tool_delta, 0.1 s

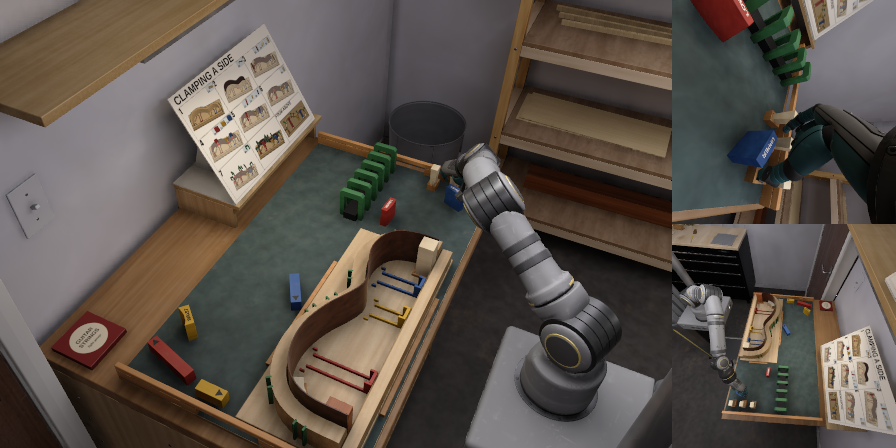R 317 1018 1204, 33 91 27, -63 0 77, 41, tips 13 3 104, 13 77 106, 5 36 62. Base. Camera 1105, 0 69 72, 100 -1 0

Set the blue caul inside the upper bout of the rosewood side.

R510501521500500500495t500501500i500499500m501500500 B500500500
